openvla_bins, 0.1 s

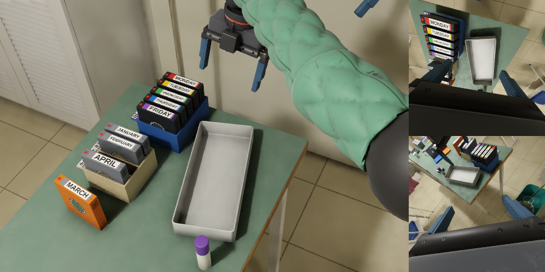R 304 -295 1050, -62 73 28, -34 -58 74, 110. L 52 -128 995, -13 72 68, 87 41 -27, 110. Camera 887, -7 -66 -75

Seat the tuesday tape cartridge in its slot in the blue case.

128 128 128 128 128 128 255 128 128 128 128 128 128 255
